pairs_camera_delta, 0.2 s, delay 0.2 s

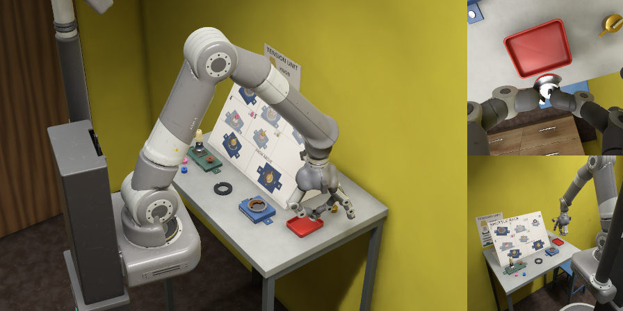R 224 160 2020, 2 80 60, 97 -17 20, 10, tips 0 -18 158, 30 97 175, 0 15 160, -30 97 175. Camera 2263, 0 -80 -60

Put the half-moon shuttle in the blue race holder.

position x=-37 y=-13 z=-29 rotation rx=-0.9 ry=-35.4 rz=-25.5 grip=-10 thumb thumb_x=+0 thumb_y=+7 thumb_z=-3 index index_x=+0 index_y=-1 index_z=+1 middle middle_x=+0 middle_y=-10 middle_z=-5 ring ring_x=+0 ring_y=-1 ring_z=+1
